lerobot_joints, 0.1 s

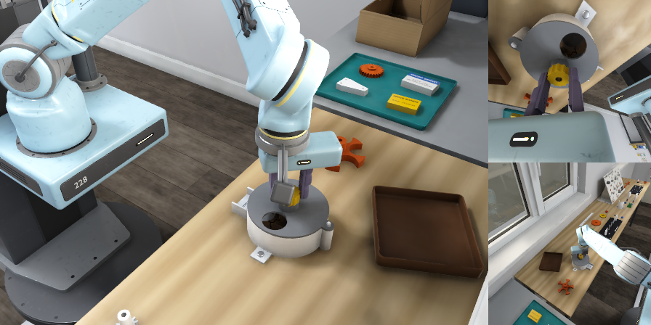R joints -35 51 -62 88 23 83 166, 621 1 75, 0 0 -100, -71 -71 0, 30. Torso joints 362. Camera 857 -409 518, -45 62 -64, 81 59 0
{"j1.pos": -34.6, "j2.pos": 51.0, "j3.pos": -61.7, "j4.pos": 87.9, "j5.pos": 23.1, "j6.pos": 82.8, "j7.pos": 166.0, "grip.pos": 42, "t1.pos": 361.6}

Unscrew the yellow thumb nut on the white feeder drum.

{"j1.pos": -32.9, "j2.pos": 50.0, "j3.pos": -59.2, "j4.pos": 86.8, "j5.pos": 21.4, "j6.pos": 82.0, "j7.pos": 149.6, "grip.pos": 30, "t1.pos": 361.3}
